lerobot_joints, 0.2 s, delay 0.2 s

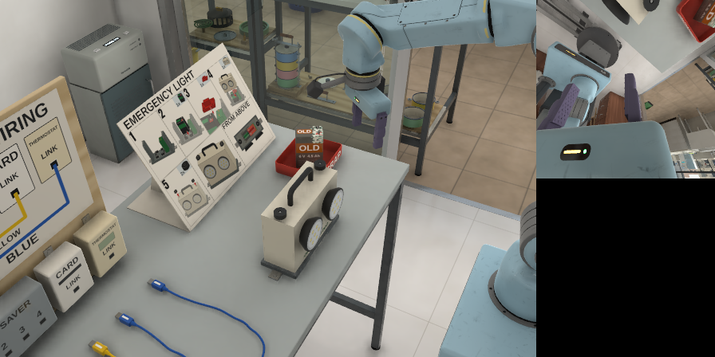R joints -11 6 -10 102 -23 85 103, 461 11 294, 1 0 -100, 79 -61 1, 72. Torso joints 457. Camera 115 893 928, 42 -65 -64, -86 -51 -4
{"j1.pos": -10.8, "j2.pos": 5.8, "j3.pos": -10.3, "j4.pos": 102.2, "j5.pos": -23.2, "j6.pos": 84.7, "j7.pos": 103.3, "grip.pos": 100, "t1.pos": 457.1}

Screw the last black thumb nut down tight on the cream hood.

{"j1.pos": -10.9, "j2.pos": 5.6, "j3.pos": -10.3, "j4.pos": 102.3, "j5.pos": -23.4, "j6.pos": 85.1, "j7.pos": 103.3, "grip.pos": 100, "t1.pos": 457.1}
